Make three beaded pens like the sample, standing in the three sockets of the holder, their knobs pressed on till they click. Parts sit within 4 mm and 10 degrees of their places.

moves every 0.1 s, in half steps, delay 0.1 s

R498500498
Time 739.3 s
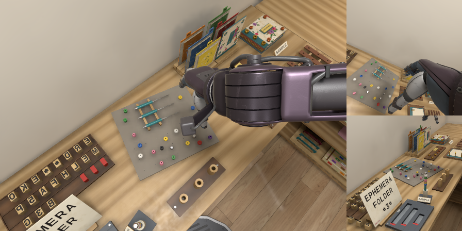C564 R512599305500600500464500593081t513490603i518589604m503590605r489590602l476588586e588544274

Rm500499500
Ri498500500m500484499r500491501l500498501
Ri496500500m500463488r500464495l502480506
Ri496500500m501453468r502446473l505455497
Ri497500500m502465463r502457456l506449473
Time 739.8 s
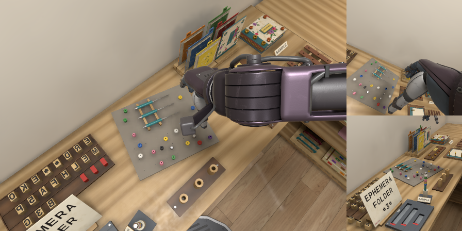C564 R512599305500600500464500593069t513490603i514589604m504552592r490553596l478565591e588544274

Rl503468461
Rl502490471
Rm500499494l500500486
Rt500501500i500499500r500501496l501500495
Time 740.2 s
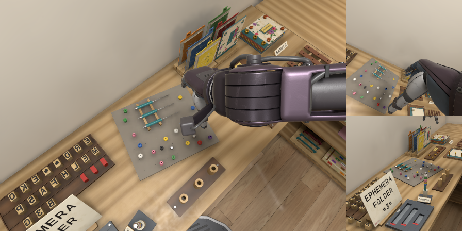C564 R512599305500600500464500593061t513489603i513589604m505536566r491533559l482533553e588544274

R494510503t500512501i500489501m500500497
R488528510t500514501i500485501
R477554521497498505500t500514501i500485501r500500499
R469580530494498513500t500512500i500487500
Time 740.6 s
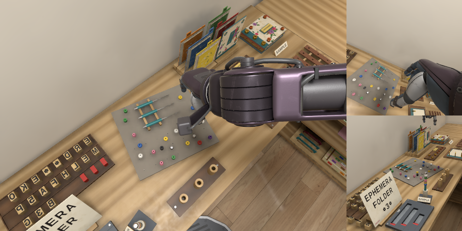C564 R510604307499600499463500593040t513503605i513574605m505536563r491534556l482533550e586546277

R464596537492498520500t500513500i500487500e483548550
R465600539490496522500t500512500i500488500e491570561
R465602539489494527500t500510500i500495500e501590567
R467602539487496529500t500507500i500495500
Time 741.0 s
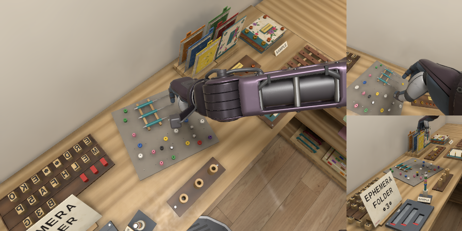C564 R502624315484598492460501592019t513517605i513560605m505536563r491534556l482533550e583560289

R467600539488496531500t500502499i500493499m500500499r500500499l500500499
R466604537488496531500t501512496i502482495m500500498r500500497l500500498
R468604537488494531500t500505499i500495499m500501500r500500499l500500499
R470606536488496531500t501512498i501492498m500500498r500500498l500501499e496604531
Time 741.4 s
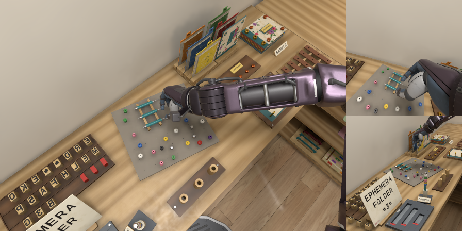C564 R495645323465592482457501590004t513526602i514548603m505536561r491534554l482533549e583580299

R472606534489496527500t499495502i498510503m500500501r500500501l500500501
R473606530490496524500
R480590522493498518500
R488572512496500513500
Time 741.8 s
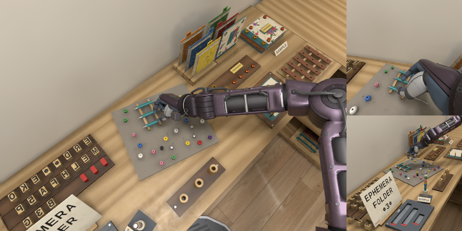C564 R490665329452584474454501589012t513522604i513557606m505536562r491534555l482533550e580599303

R493544505i500501500
hold
hold
hold
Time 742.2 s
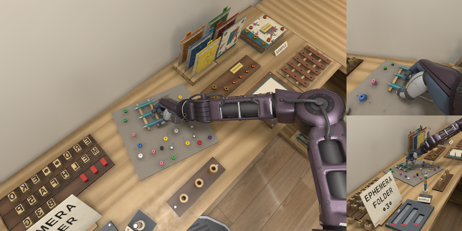C564 R489671330449582474454500589013t512521604i513557606m505536562r491534555l482533550e580605303

R500500498
hold
R500504500
R498520502
R498538502500502500500
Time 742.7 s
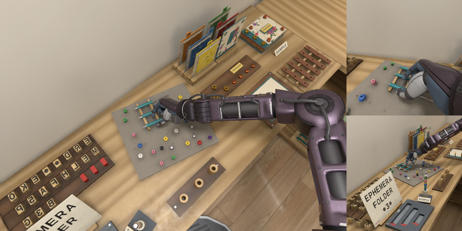C564 R489671330449582474455500589013t512521604i513557606m505536562r491534555l482533550e580607303

R498538500
R500526498
R500512498
hold
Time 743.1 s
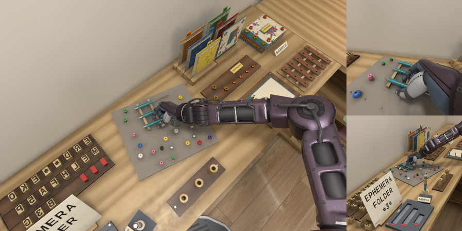C564 R489678331449582474455500589013t512521604i513557606m505536562r491534555l482533550e579612302

hold
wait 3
R497498496
hold
hold
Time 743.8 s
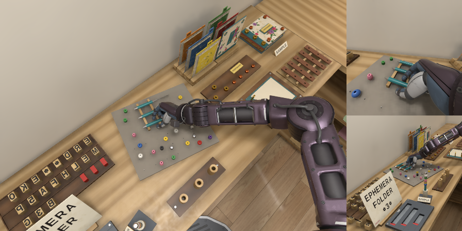C564 R489678330449582474455500590013t512521604i513557606m505536562r491534555l482533550e579612302

R500498498
hold
Rt500502500i500498500
Rt500505500i500494500
Rt500505500
Rt500505500i500494500
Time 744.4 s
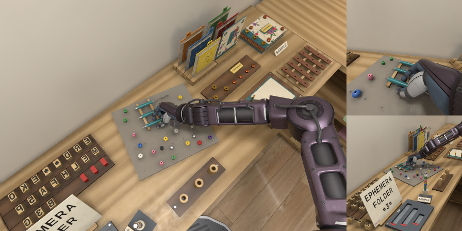C564 R489678330449582474455500590008t512525605i513553606m505536562r491534555l482533550e579612302

Rt500504500i500495500
Rt500504500
Rt500502499i501495498
Rt500504498i501493497m500500498r500500498l500501498
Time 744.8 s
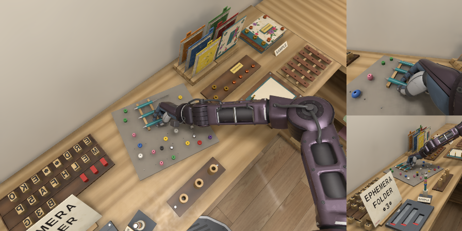C564 R489678331449582474455500590002t513529604i513550606m505536562r491534555l482533550e579612302

Rt500502500i500497499m500500501r500500501l501500500
R501486494t501503499i501495499m500501500r501500500e500484502
R502464489t501505499i501493498m500500498r500500498l500500499
R506448477508492500500i501492498l500500498
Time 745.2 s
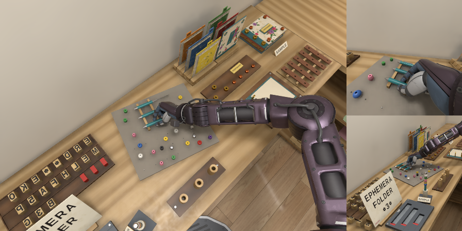C564 R489675330449582474455500590001t513529604i513549605m505537561r492534555l482533549e580609303

R514444455523478504500t500506498i501494498m500500497
R519450441536466505500t500504499i500496499m500500497r500500498l500500498
R521460437542458508500r500501498
R519470437549452509500l500501499
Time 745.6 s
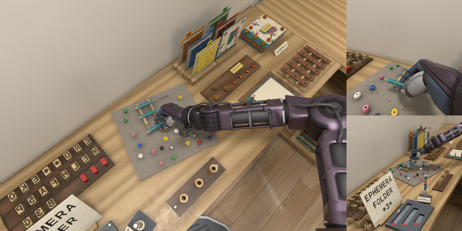C564 R493665320450585482439480577001t513529604i513548606m505537558r492534552l482533547e591609301

R519478439551450509500t501505499i501496499
R517480442551450509500t501506498i501495498
R518482444551450509500t501507498i501494498m500500499r500500499l500500499
R516484446551450509500
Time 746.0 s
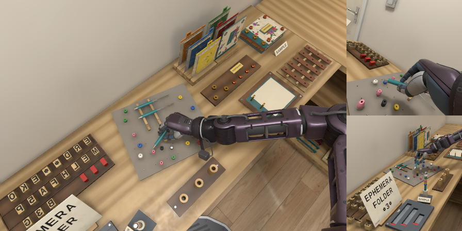C564 R496661309449586496420455539001t513530604i514548605m505537557r492535551l482534546e600612297

R517486448551450509500m500500499
R517486450551448509500t501505499i501495499
R517486450551450509500
R517488450551450509500
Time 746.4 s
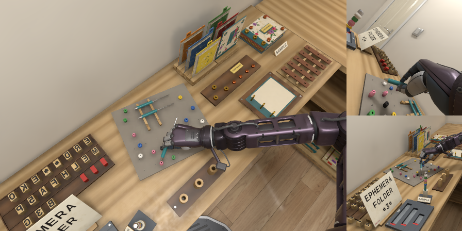C564 R500658299443582508418444491001t513529604i514549606m505537556r492534550l482534545e606613294

R517488450551450509500t501506498i501494498
R519488448551448509500t500505498
R519488448551448509500t500504499i500495499
R519488448551450509500
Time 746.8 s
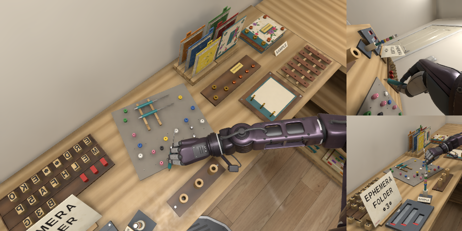C564 R504656289434574515433451445001t513529604i514548606m505537556r492534550l482534545e609611293

R519490448551450509500t501506498i500495498
R518490446551450509500t501505499i501496498
R520490443550450507500t501504499m500500501r500500501l501500501e508482499
R521492439548454507500t501505499e508480499
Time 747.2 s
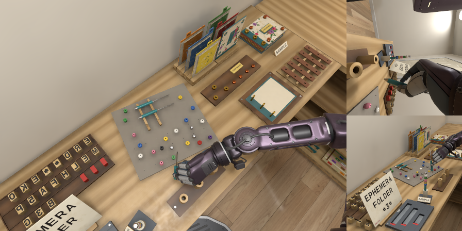C564 R507653279425564515461474412001t513529604i514548605m505537557r492534550l482534545e610608293

R523494437544456508500
R519498441536464505500i500496499
R515506452525476503500
R509510470513488502500
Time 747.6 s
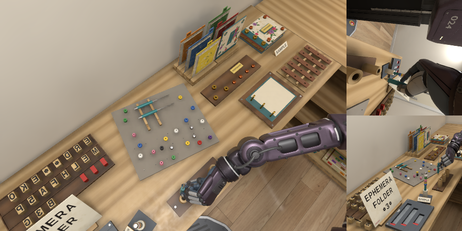C564 R512653267419557512485498401001t513530604i513549606m505537557r492534551l482534546e610604293

R504506487504494501500
hold
hold
hold
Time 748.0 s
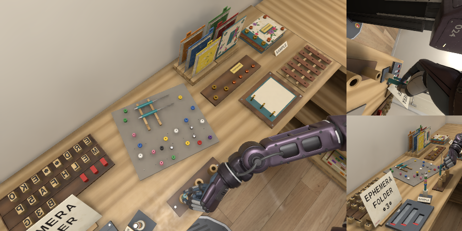C564 R512654266418557510487500401001t513530604i513549606m505537557r492534551l482534546e611604293

hold
hold
R498500498
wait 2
R498502498500500498500
R500508500501500494500
R504514501502500491500
R504518499502500491500
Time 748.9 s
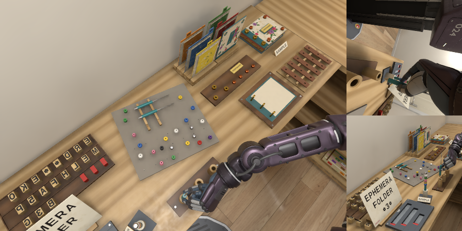C564 R512655266420559511487500401001t513530604i513549606m505537557r492534551l482534546e609603293

R502522498
R498526498
R498530498
R498534498
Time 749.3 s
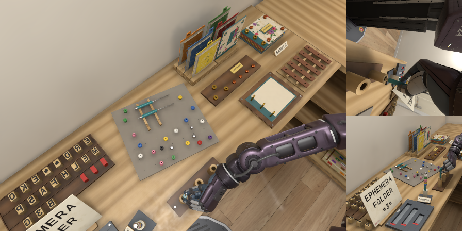C564 R513660266421561511487501401001t513530604i513549606m505537557r492534551l482534546e608605294

R500536498
R500532498
R500524498
R498516498
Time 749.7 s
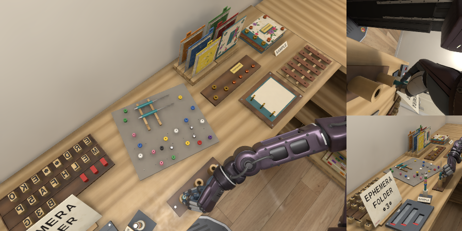C564 R513667266421561511487501401001t513530604i513549606m505537557r492534551l482534546e607610294

R498508498
hold
hold
Rt500504499i501496499
Rt500501500i500499500
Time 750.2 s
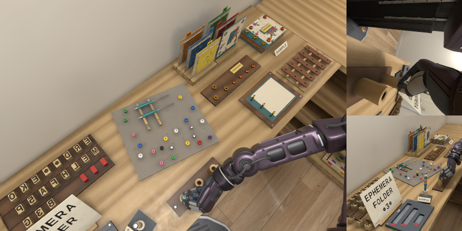C564 R513668266421561511487501401001t513530604i513549606m505537557r492534551l482534546e607610294

Rt500499500i500501500
Rt500497500i499503500
Rt500495500i499505500
Rt500489500i500511500m500500502r500500502l500500501
